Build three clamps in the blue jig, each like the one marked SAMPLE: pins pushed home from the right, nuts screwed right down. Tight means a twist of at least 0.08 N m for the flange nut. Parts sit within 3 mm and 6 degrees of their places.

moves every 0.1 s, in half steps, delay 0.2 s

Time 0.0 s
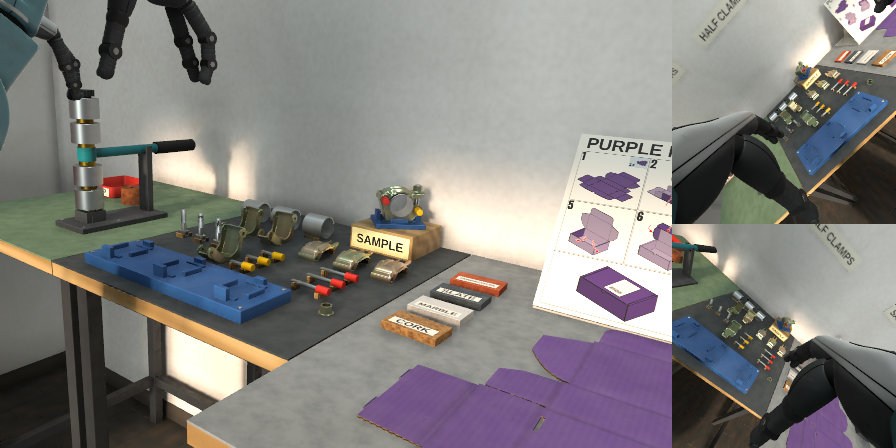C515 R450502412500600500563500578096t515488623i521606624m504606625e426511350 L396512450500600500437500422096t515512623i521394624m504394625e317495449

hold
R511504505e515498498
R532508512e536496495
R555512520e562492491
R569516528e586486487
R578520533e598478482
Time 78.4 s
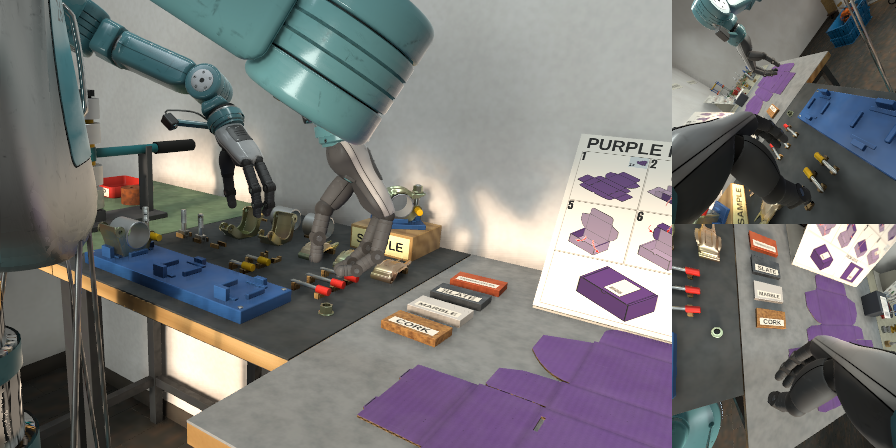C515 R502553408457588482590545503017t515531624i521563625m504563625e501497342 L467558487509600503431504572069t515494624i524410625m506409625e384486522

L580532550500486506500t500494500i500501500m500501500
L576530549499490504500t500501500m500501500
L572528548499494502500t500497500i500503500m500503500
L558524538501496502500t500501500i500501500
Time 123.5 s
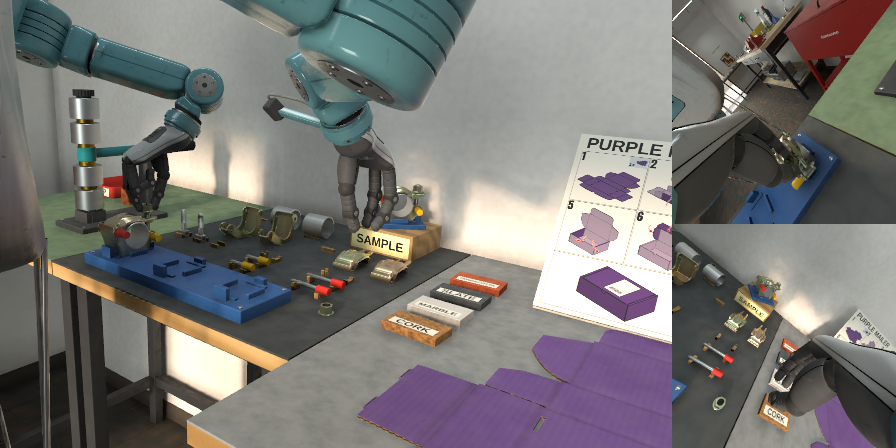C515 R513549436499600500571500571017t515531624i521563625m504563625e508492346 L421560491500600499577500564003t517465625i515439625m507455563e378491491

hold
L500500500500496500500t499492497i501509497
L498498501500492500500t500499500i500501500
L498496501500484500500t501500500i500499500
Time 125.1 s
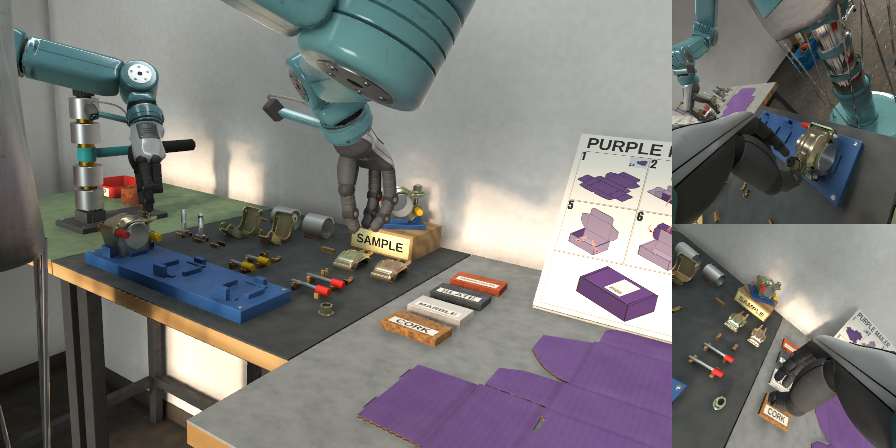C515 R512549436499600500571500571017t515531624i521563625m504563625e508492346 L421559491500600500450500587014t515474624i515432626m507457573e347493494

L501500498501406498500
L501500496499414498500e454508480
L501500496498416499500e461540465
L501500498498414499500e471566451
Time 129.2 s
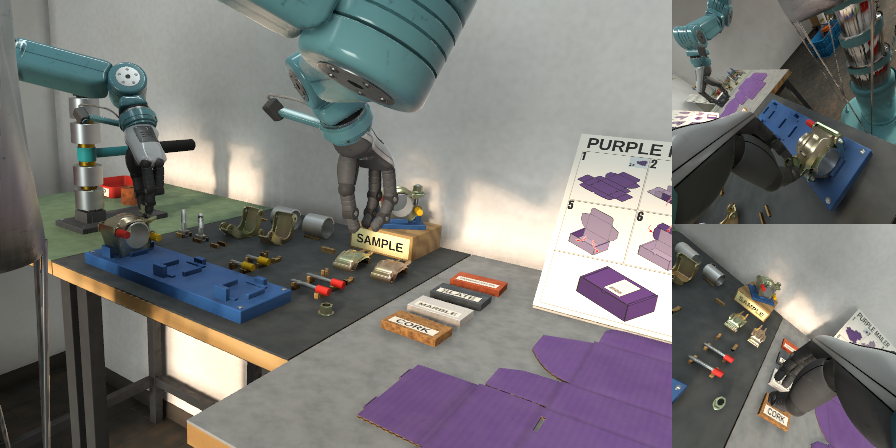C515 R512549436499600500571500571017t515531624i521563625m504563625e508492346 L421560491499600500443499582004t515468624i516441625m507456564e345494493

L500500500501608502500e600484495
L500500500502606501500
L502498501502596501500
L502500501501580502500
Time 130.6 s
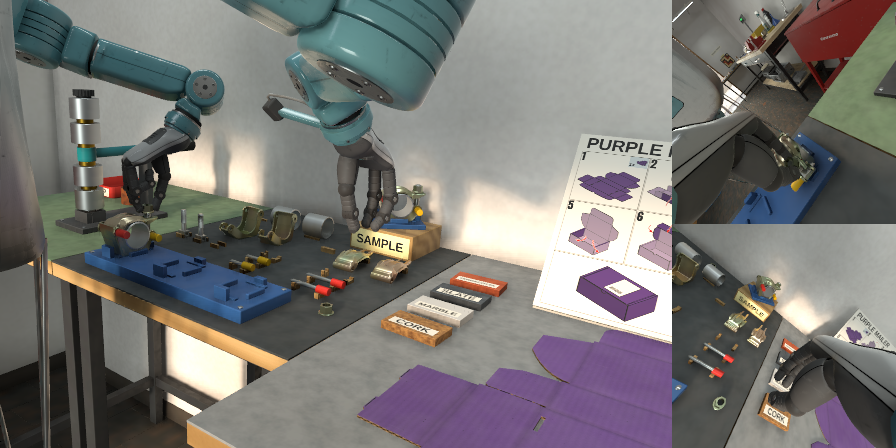C515 R512549436499600500571500571017t515531624i521563625m504563625e508492346 L421560491499600500577501564005t515468624i516441625m507455562e378491491

L502496501500474500500t500502500i499499500e490494508
L499496502502460501500i499498499
L499496502502444501500t500502500i499498500
L498498499501428498500t500504500i500494500m500500502
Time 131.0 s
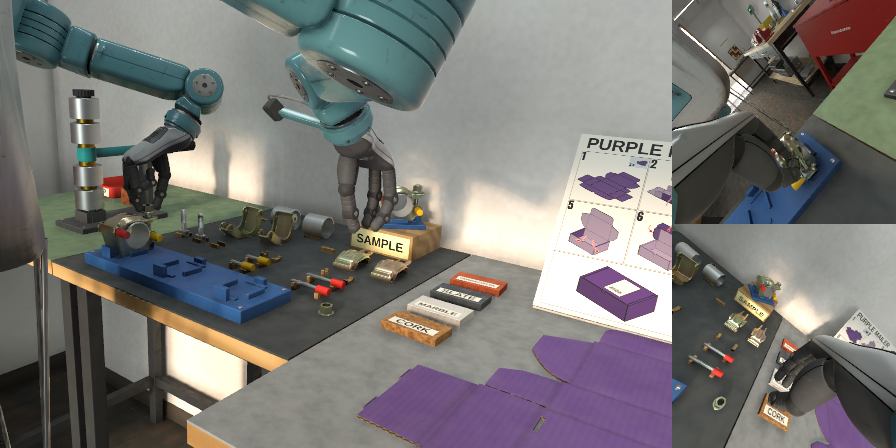C515 R512549436499600500571500571017t515531624i521563625m504563625e508492346 L421560491499600500572501570007t515470624i516439626m507455562e378491491

L498500499501410498500t500503500m500501507
L498500501500398500500m500501505
L499500502500394500500m499501508e407502509
L500500500501394498500
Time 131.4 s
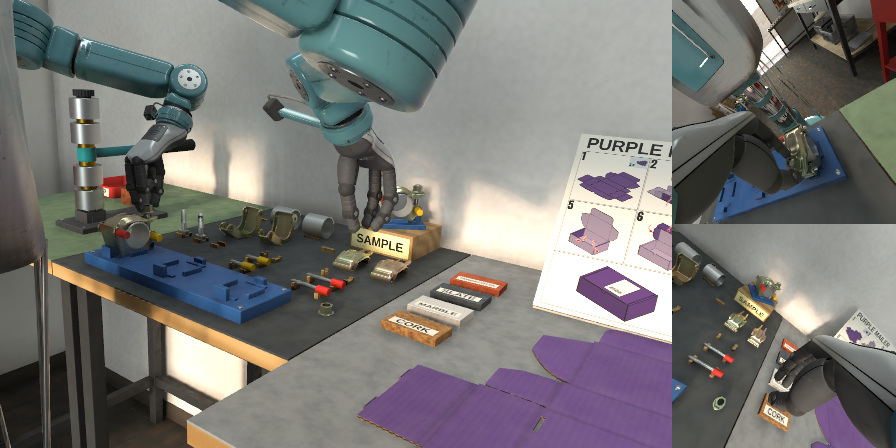C515 R512549436499600500571500571017t515531624i521563625m504563625e508492346 L421559491499600501534500594012t515473624i515435626m507455563e368492494

L498500499501394498500m499500505
L498500499501396498500m500500502
L500500500501398498500m500500502
L500502500501400498500e429474494
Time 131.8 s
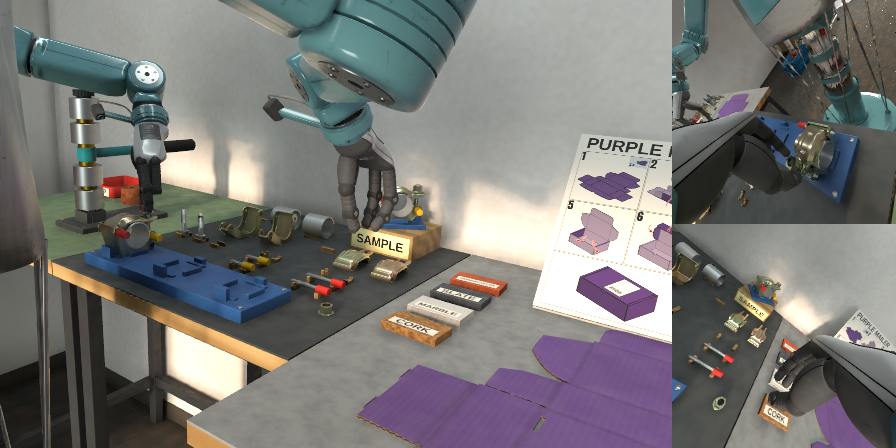C515 R512549436499600500571500571017t515531624i521563625m504563625e508492346 L421559491499600501450499586014t515474624i515433626m506457572e347493494

L499500498501406498500
L499500496499414498500e453506482
L501500496498418499500
L500500500500420500500e478534474
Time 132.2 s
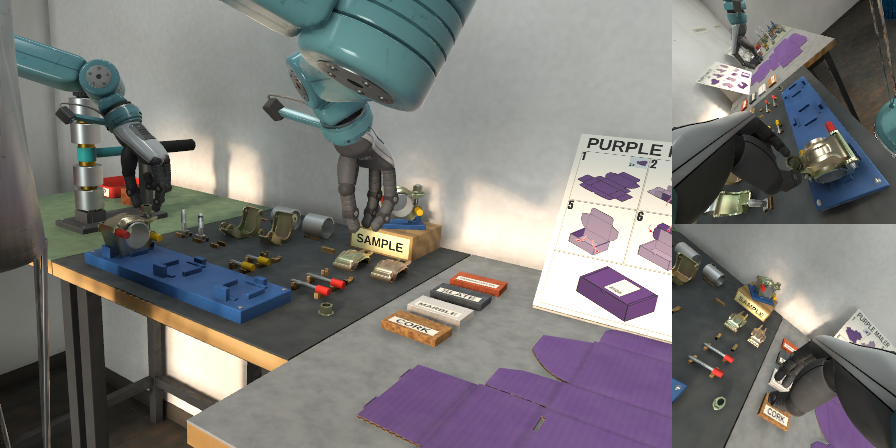C515 R513549436499600500571500571017t515531624i521563625m504563625e508492346 L421559492499600501405498531014t515474624i515433626m506457574e332488493

L501498502502418499500
L500500500502408499500
L501500502501398498500
L501500502501392498500
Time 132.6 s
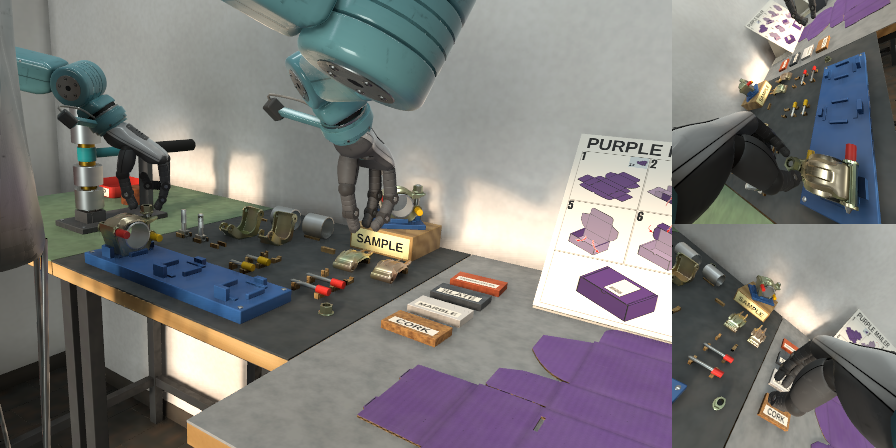C515 R513548436499600500571500571017t515531624i521563625m504563625e508492346 L421559491499600500404499474014t515474624i515433626m506457574e327495488

L501500502502392501500
L500500500502392501500e583576458
L501502498501396502500
L502504499501408502500
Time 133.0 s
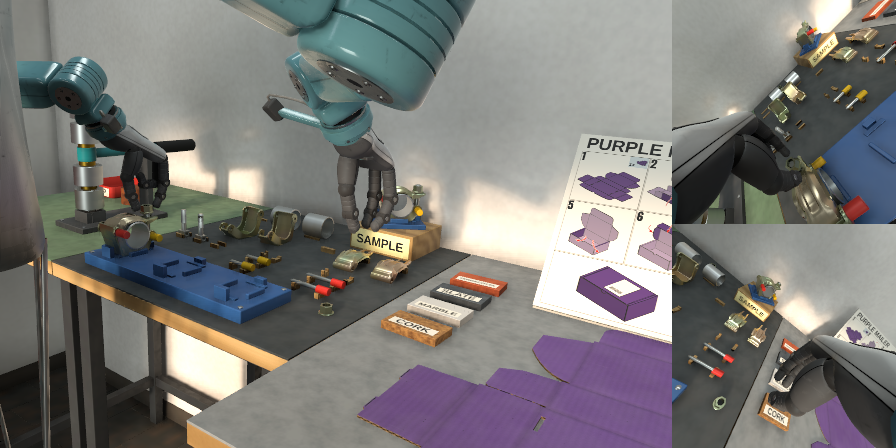C515 R512549436499600500571500571017t515531624i521563625m504563625e508492346 L421559491500600499448500415014t515474624i515433626m506457574e335510479

L502504499501424502500
L505502497502444501500e560530458
L504502499502462501500e547546421
L498504499499480502500e529540427
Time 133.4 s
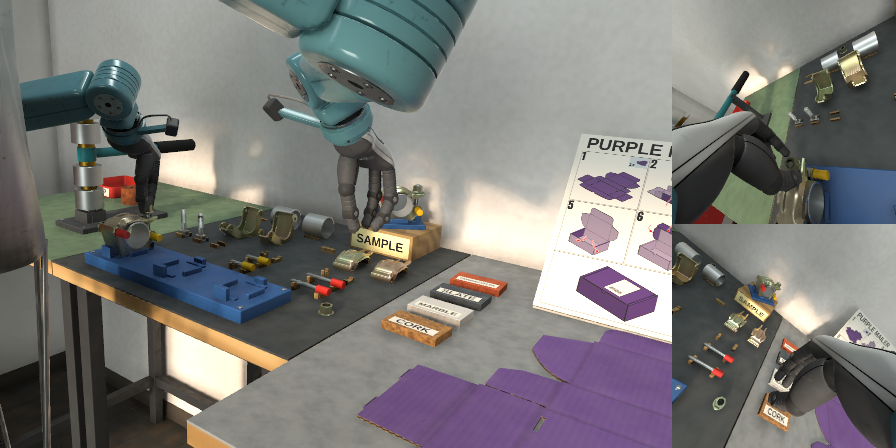C515 R512549436499600500571500571017t515531624i521563625m504563625e508492346 L421560491500600500513500401014t515474624i515433626m506457574e352522470

hold
L498502499
hold
Lt500499500i500502500
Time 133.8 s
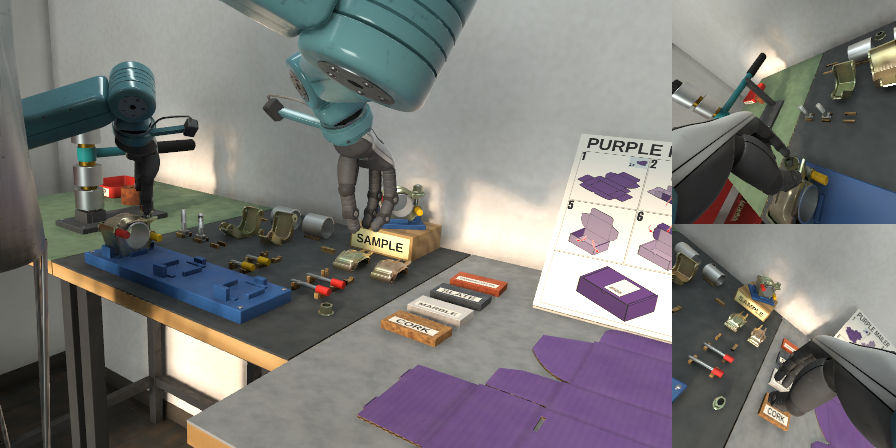C515 R512549436499600500571500571017t515531624i521563625m504563625e508492346 L421560491500600500531500405014t515474624i515433626m506457574e358528459

L500500500500498500500t500495500i500506500
L498500499500494500500e507504489
L498500499500504500500t500495500i500507500e498504491
L501500498500522500500t500496500i501507500
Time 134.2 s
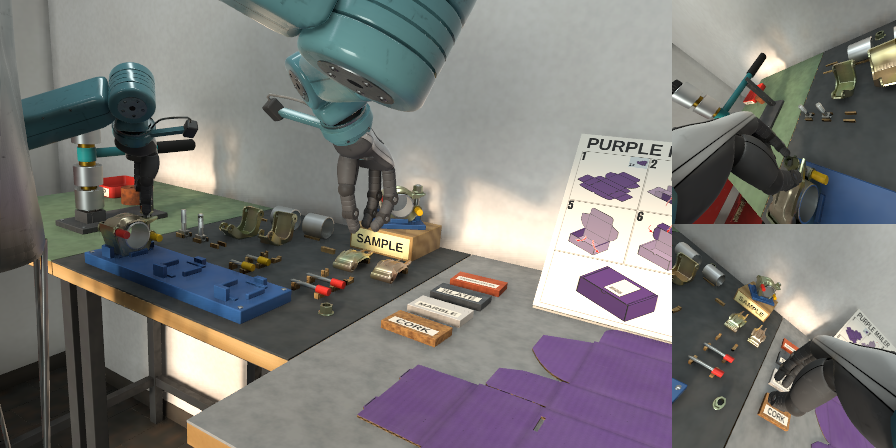C515 R512549436499600500571500571017t515531624i521563625m504563625e508492346 L421560491500600500531500405012t515473624i516435626m506457574e358528459

L500500500500542500500t500496500i500501499
L499502502500560500500t500496499i501506498
L499502502500578500500t501490497i502512496m500500497
L500500500498594499500t501485495i503517494
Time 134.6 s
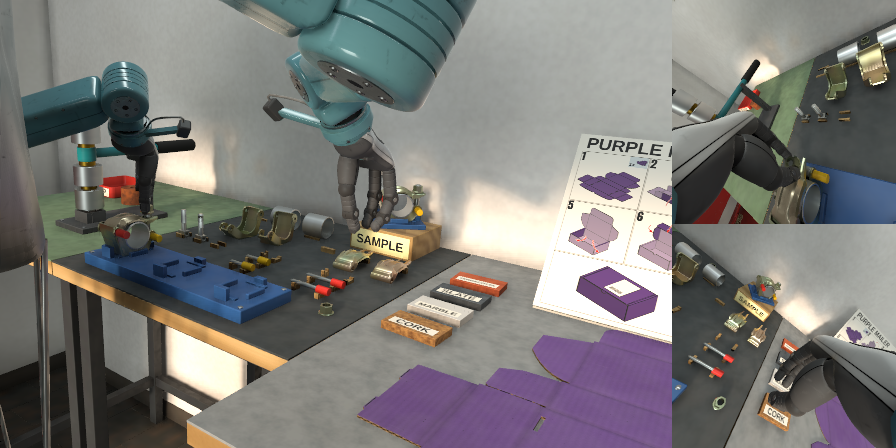C515 R512549436499600500571500571017t515531624i521563625m504563625e508492346 L421560491500600500517500401005t515469625i516439626m506457574e354528459

L500500500498604499500t501485495m500500497e403438562
L500500500498608499500t501484495i503517494m500500497
L498500499498610499500i502517494m500500497
L499502498498610499500m500500497
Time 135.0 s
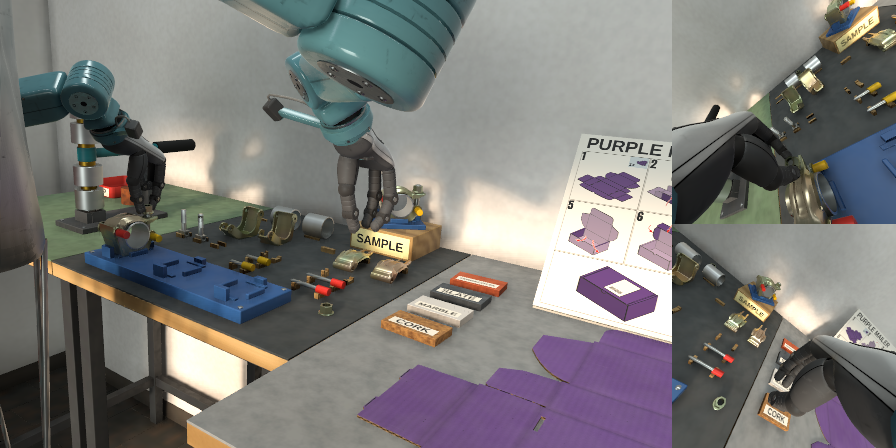C515 R512549436499600500571500571017t515531624i521563625m504563625e508492346 L421560491499600500454500411003t516467624i516441626m506457571e336520469

L498502499498604499500
L500502500498600499500m500500497e502416563
L499502502498594501500e521420561
L497502505498586501500
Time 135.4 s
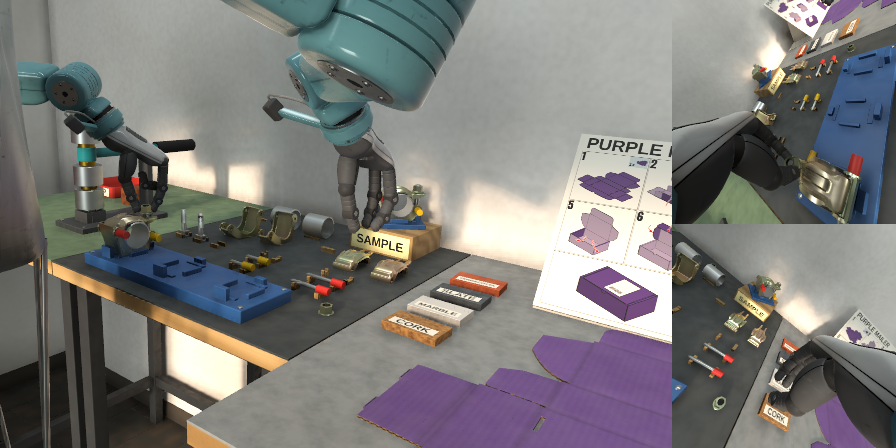C515 R512549436499600500571500571017t515531624i521563625m504563625e508492346 L421560491499600501404499471004t515468624i516441626m506456568e326503481

L498502506498584501500m500500497
L499502502498590499500
L500500500498602499500
L500500500500608500500m500499498
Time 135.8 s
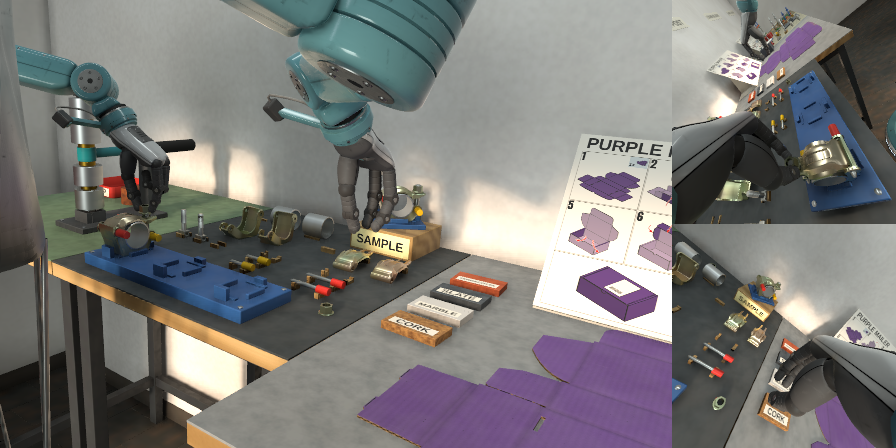C515 R513549436499600500571500571017t515531624i521563625m504563625e508492346 L421560491499600501406499534004t515468624i516441626m506456566e332493490

L502502501500610500500
L502500501500610500500e606500507
L500500500501608502500
L502500501501608502500e601482499
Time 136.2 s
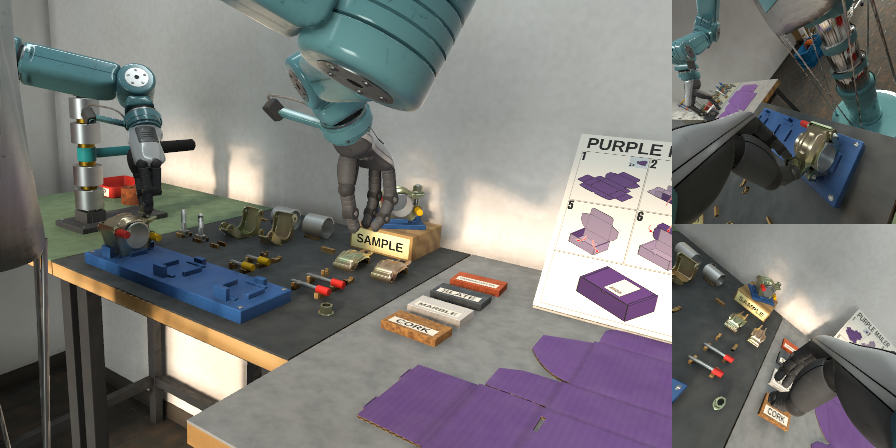C515 R512549436499600500571500571017t515531624i521563625m504563625e508492346 L421560491500600500456500590004t515468624i516441626m506455563e349496492

L502500501502608501500
L501500502502598501500
L499500502502584501500
L499500502502566501500
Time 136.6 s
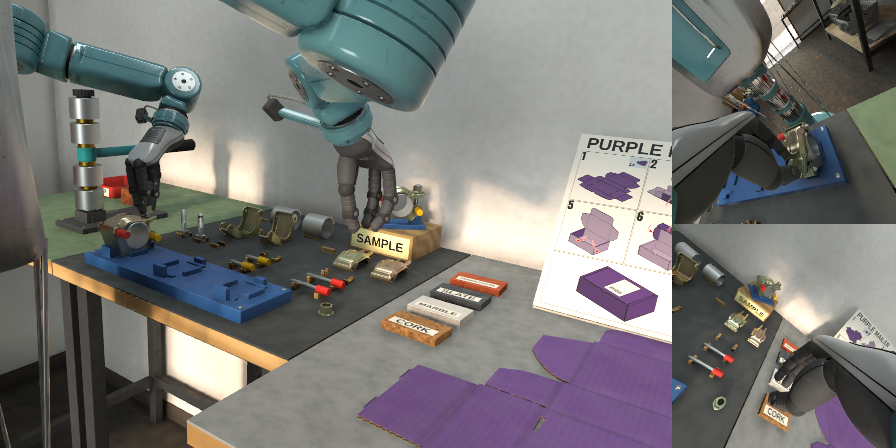C515 R512549436499600500571500571017t515531624i521563625m504563625e508492346 L421560491500600500532500595004t516468624i516441626m506455562e369494492

L502500501502548501500
L502500501500528500500
L500500500500512500500
hold
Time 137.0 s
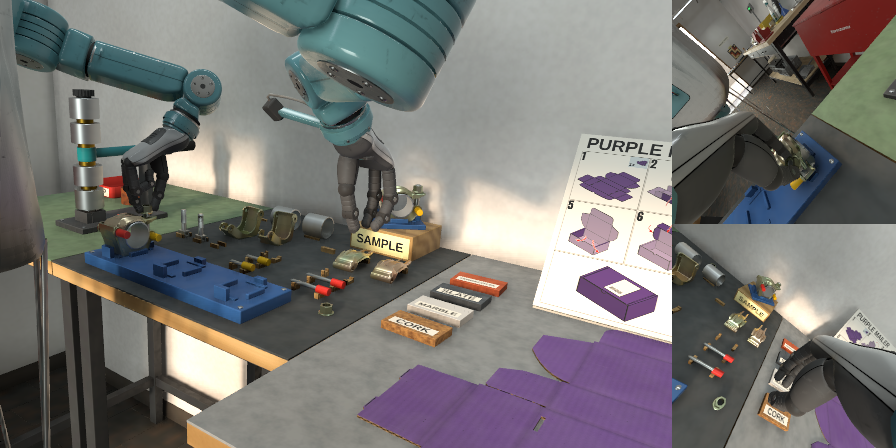C515 R512549436499600500571500571017t515531624i521563625m504563625e508492346 L421560491500600500574500568004t516468624i516441626m506455562e377492491

hold
L502500501500494500500t501489497i502511497
L501498502500486500500t500497499i500503499
L499496502500476500500t500501500i500499500
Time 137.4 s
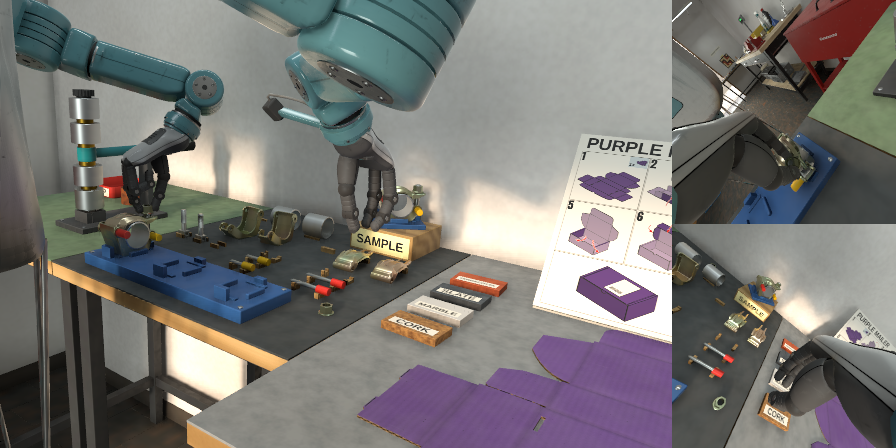C515 R512549436499600500571500571017t515531624i521563625m504563625e508492346 L421560491499600500577501563004t515468624i516441626m506455562e378492490

L500496500500466500500t500502500i500499500
L500496500500452500500t500502500i500498500e475498508
L500498500502436499500t500502500
L499500502502418499500t500506500i499493499m500500502
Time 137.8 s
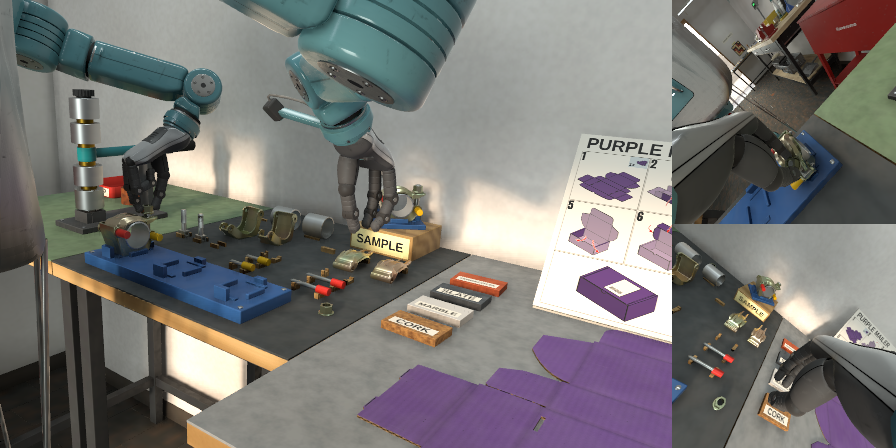C515 R512549436499600500571500571017t515531624i521563625m504563625e508492346 L421560491499600500566501575007t515470625i515439626m506455562e376493491

L498500499500404500500t500504500m500501507
L500500500498396499500t500502500i500496500m500501505e413506510
L500500500501394498500m500502505
L499500502501394498500m500502504
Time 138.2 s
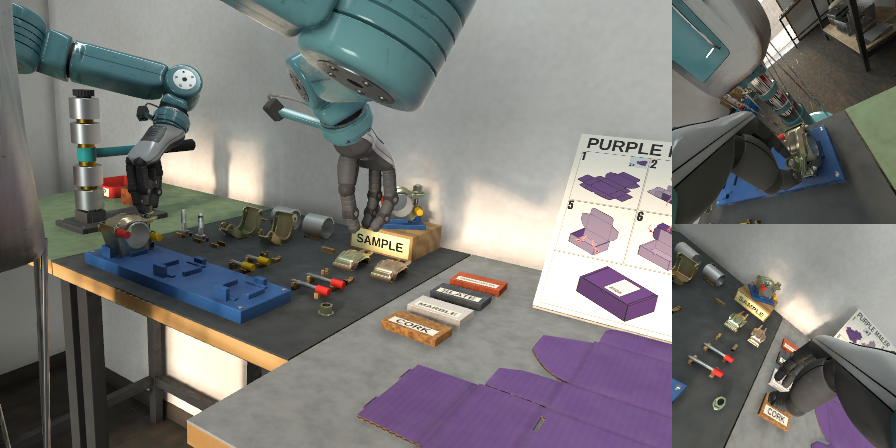C515 R512549436499600500571500571017t515531624i521563625m504563625e508492346 L421560492499600501515499599014t515474625i515434625m506456565e365494493

L498500499501396498500
L498500499500396500500m500500502
L498500499500396500500m500499502
L498500499501402498500
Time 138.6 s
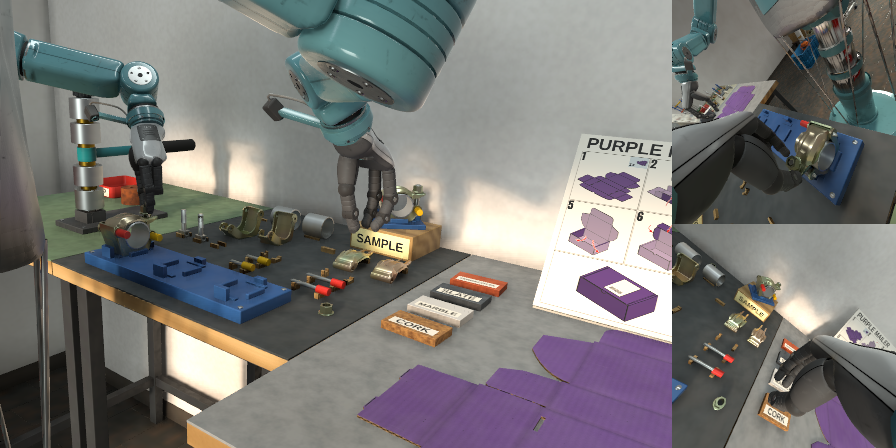C515 R512549436499600500571500571017t515531624i521563625m504563625e508492346 L421560492499600501449499586013t515474625i515433626m506458570e345494493

L499500496499410498500m500499502e446496484
L502500494499412498500e458526471
L503500497501410498500e467560450
L502500501501406498500m500499501e482576442
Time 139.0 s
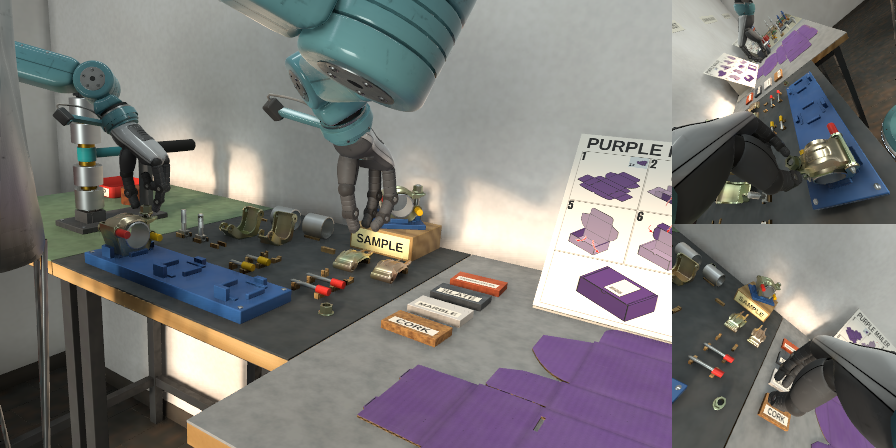C515 R512549436499600500571500571017t515531624i521563625m504563625e508492346 L420560492499600500403499523014t515474625i515433626m507458573e330492491

L499500504500400500500
L499500502502394501500
L501500502502392501500
L500500500502392501500
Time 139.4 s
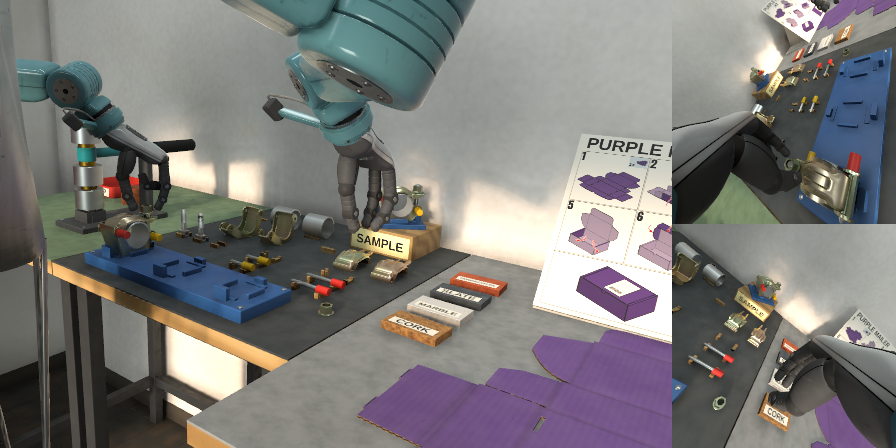C515 R512549436499600500571500571017t515531624i521563625m504563625e508492346 L421560491500600499406499466014t515474625i515433626m507457574e326505480

L500502500502394501500
L501504498501400502500
L501506498499412502500e590540457
L501506496499428502500
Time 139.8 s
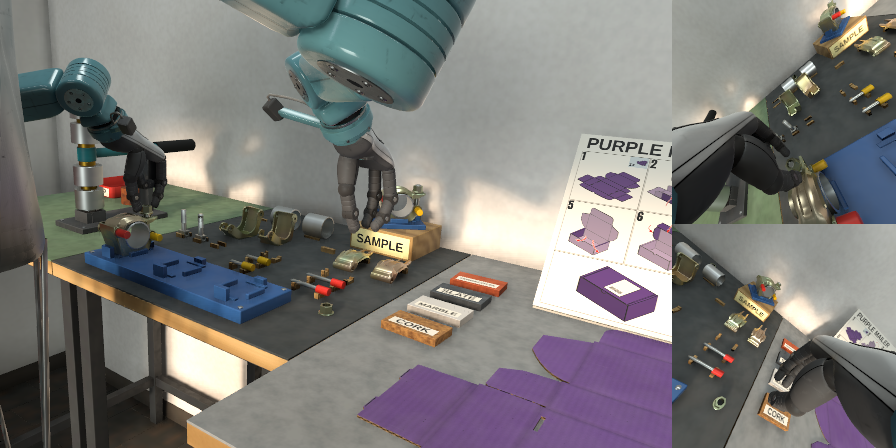C515 R512549436499600500571500571017t515531624i521563625m504563625e508492346 L421559492501600500466500406014t515474625i515433626m507456574e339522467

L501504496499448502500
L501502498501466502500
L500502500501484502500
hold
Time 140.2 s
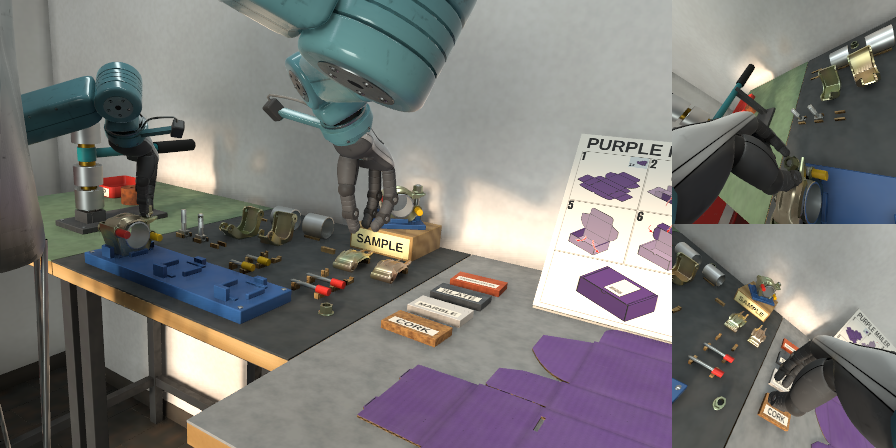C515 R512549436499600500571500571017t515531624i521563625m504563625e508492346 L421560491501600500515500401014t515474625i515433626m507456574e354528459

hold
L501498498500494500500t500497500i500503500
L501498498498490499500t500494500i500507500
L500498500498506499500
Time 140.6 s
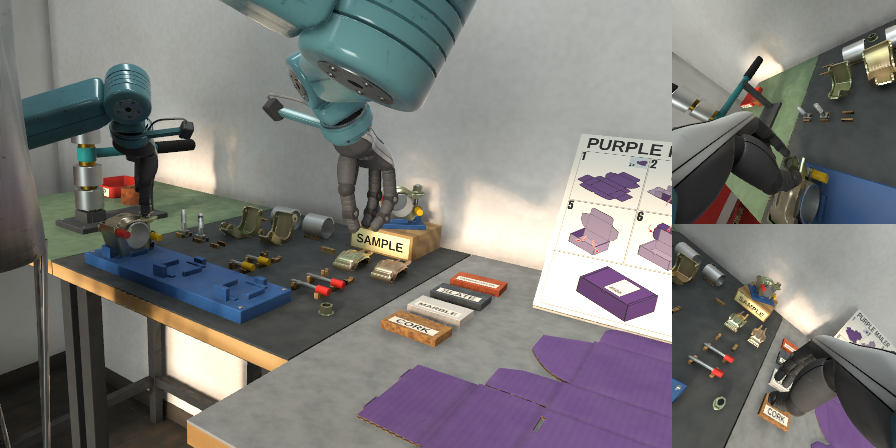C515 R512549436499600500571500571017t515531624i521563625m504563625e508492346 L421561491500600501526501403014t515474625i515433626m507456574e356529458

L500500500498528499500t500495500i500507500
L500502500500548500500t500495500i501505500
L500502500500566500500t500497499i501505499e433478534
L500500500500586500500t501492497i502510496m500500498
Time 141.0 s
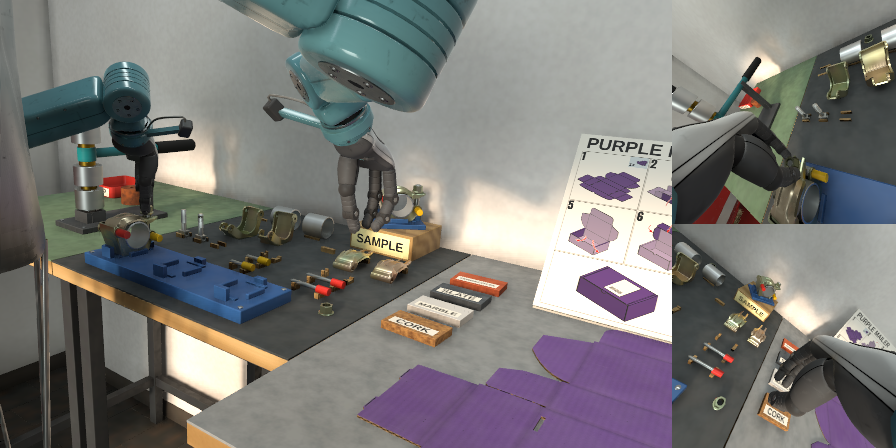C515 R513549436499600500571500571017t515531624i521563625m504563625e508492346 L421560491500600500521500402006t515469625i515439626m507456574e355529459

L499502502498600499500t501486495i503516494m500500497
L500502500498606499500t501484494i503517493m500500497
L500500500498608499500t501484495i502516494m500500497e421420564
L498500499499608498500m500500497
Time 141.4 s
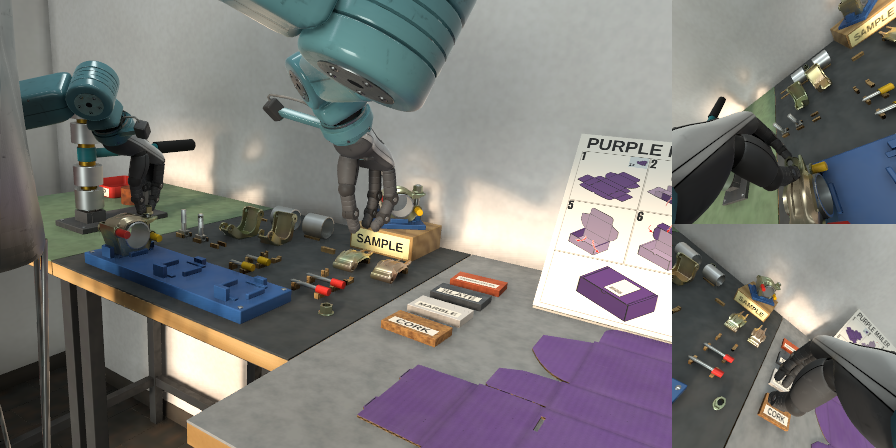C515 R512549436499600500571500571017t515531624i521563625m504563625e508492346 L421560491499600500462499407004t516468624i516441626m507456572e339522468

L498500499499606498500m500500497
L500500500498602499500m500500497
L502500501498594499500e512422559
L499500502498588499500m500500497e527430555
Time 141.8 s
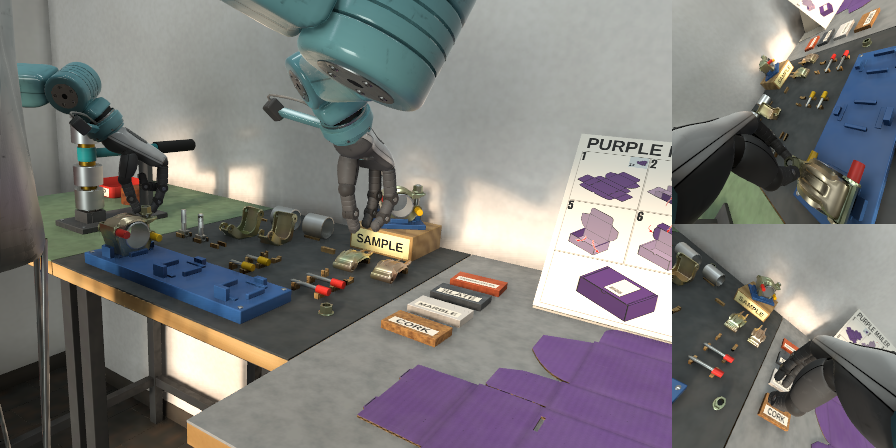C515 R512549436499600500571500571017t515531624i521563625m504563625e508492346 L421561491499600500408499461004t515468624i516441625m507456569e326505480

L498500506498584499500
L500500506498584499500
L501500502498594499500m500500497
L500500500499604498500
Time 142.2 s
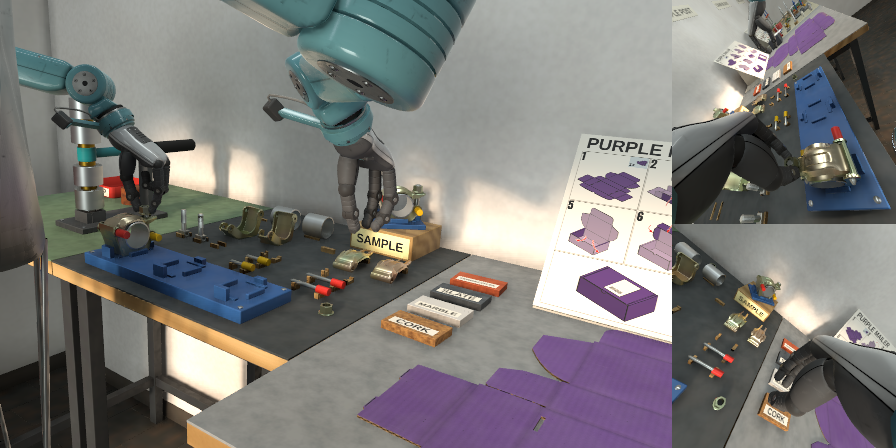C515 R513549436499600500571500571017t515531624i521563625m504563625e508492346 L421561491499600500402499518004t515468624i516441625m507456566e330493490

L502500499499608498500
L502500499500608500500
L502500499502608501500
L500500500502608501500e602486504
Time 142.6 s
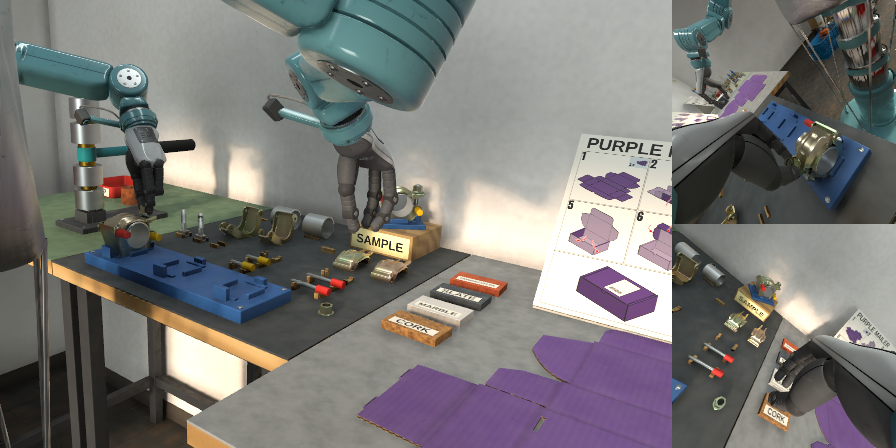C515 R512549436499600500571500571017t515531624i521563625m504563625e508492346 L421561492500600499444501583004t515468624i516441625m507456563e345496492

L500500500500608500500
L502500501500606500500
L502500501502594501500
L500500500502580501500e548486492
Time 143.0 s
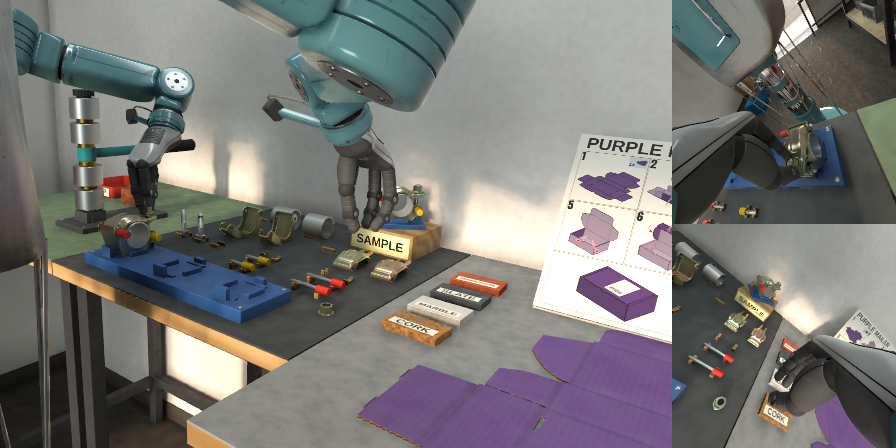C515 R512549436499600500571500571017t515531624i521563625m504563625e508492346 L421561491500600499519501598004t515468624i516441625m507456563e366494493

L500500500502560501500
L502500501502542501500
L500500500500522500500
L500498500500508500500
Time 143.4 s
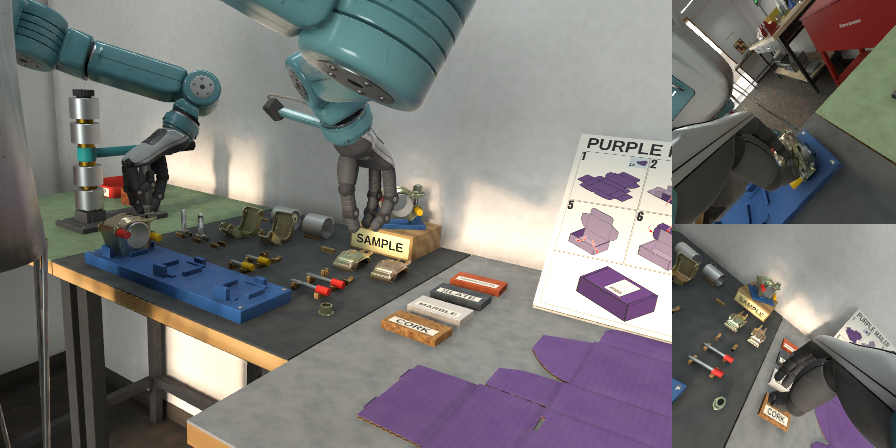C515 R512549436499600500571500571017t515531624i521563625m504563625e508492346 L421561491500600499570501571004t515468624i516441625m507456563e377492491

hold
hold
hold
hold
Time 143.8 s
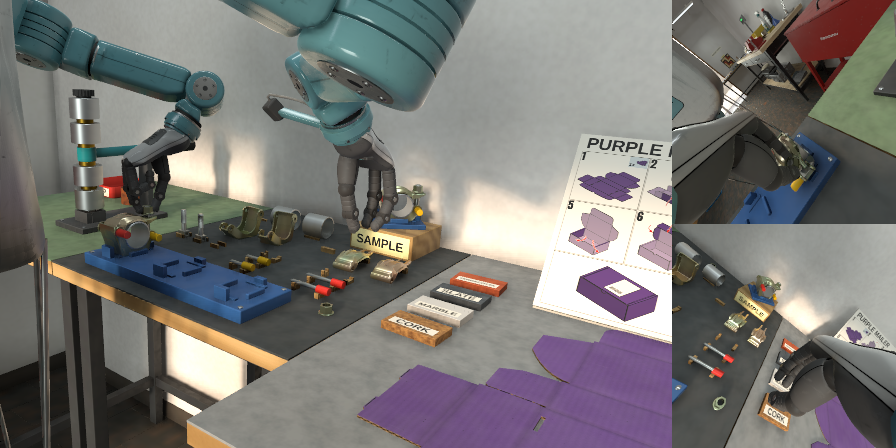C515 R512549436499600500571500571017t515531624i521563625m504563625e508492346 L421561491499600499577501564004t515468624i516441625m507456563e378492491

hold
L502498501
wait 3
L502498501501494498500t500492498i501508498
L502496501501488498500t500499500i500501500
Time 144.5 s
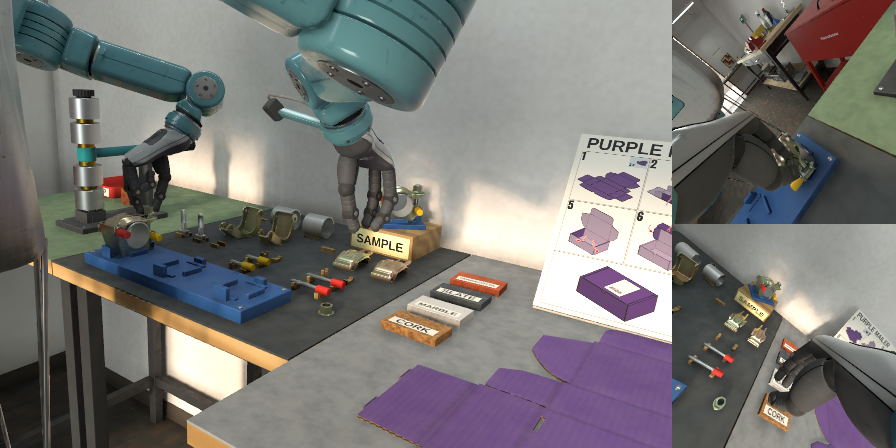C515 R512549436499600500571500571017t515531624i521563625m504563625e508492346 L421561491499600499577501564004t515468624i516441625m507456563e379492490

L500494500500476500500t500501500i500499500
L500494500500464500500t500502500i500499500
L500496500500446500500i500498499
L498500499500430500500t500503500i499498500
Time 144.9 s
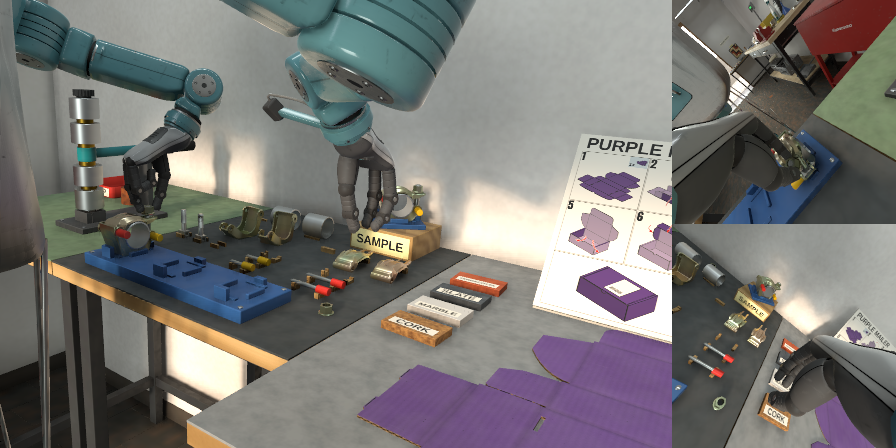C515 R512549436499600500571500571017t515531624i521563625m504563625e508492346 L421560491500600499568501573006t515469625i515439626m507456563e377492491

L498500499500410500500t500505500i499494500m500499503e437506513
L498500499500394500500t500504500i500495500m500501504
L499500502500386500500t500502500m500501508
L498500501500384500500m499500505
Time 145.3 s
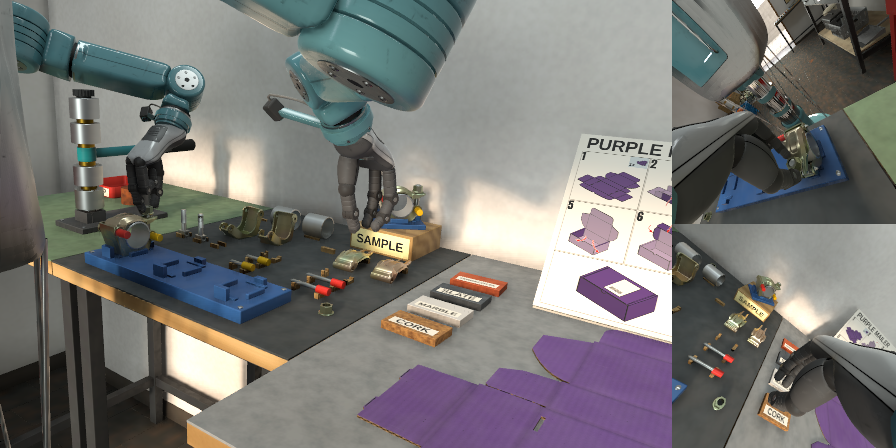C515 R513549436499600500571500571017t515531624i521563625m504563625e508492346 L421559491500600500518500598012t515473625i515435626m507456564e368493493

L498500499500384500500m499500504e390494501
L498500499500388500500m500500502
L501500498499398498500m500500502
L501500498499408498500m500500502
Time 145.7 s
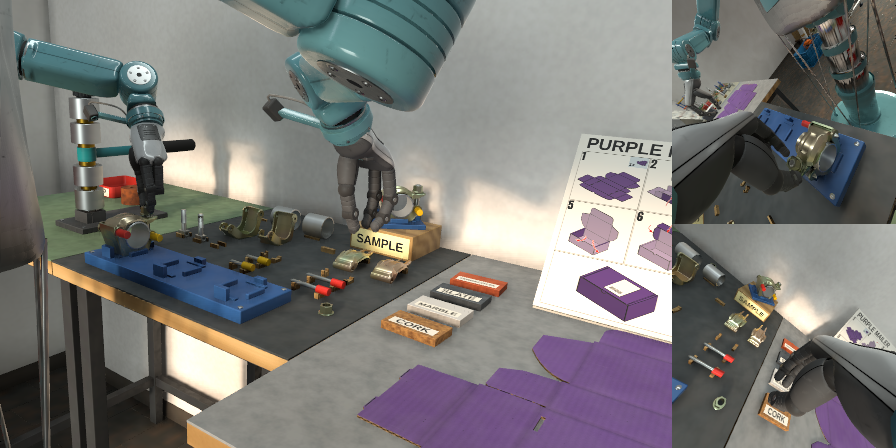C515 R512549436499600500571500571017t515531624i521563625m504563625e508492346 L421560492499600500438499579014t515474625i515433626m506457570e347494493

L499502498500414500500m500500502
L499500498500416500500m500500502e456506480
L501500496501416498500e461538465
L501500498501408498500e471572445
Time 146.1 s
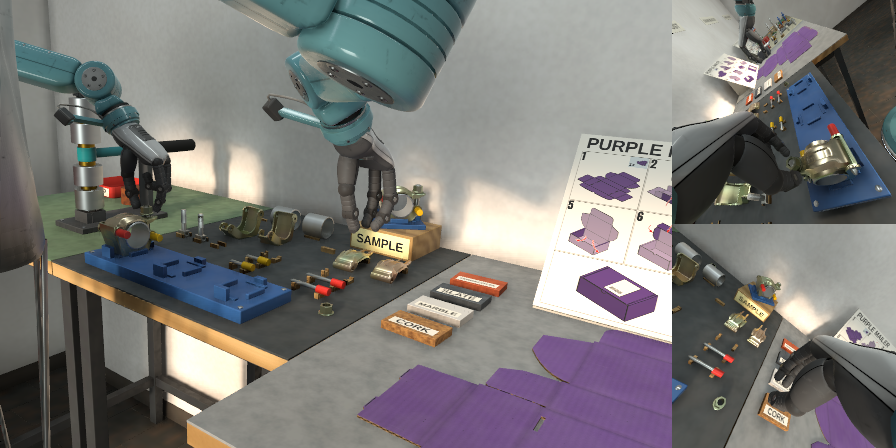C515 R512549436499600500571500571017t515531624i521563625m504563625e508492346 L421560492499600500405499531014t515474625i515433626m506457572e332491492

L500500500500398500500
L499500504500388500500e514588438
L501500502502384501500
L499500502502382501500
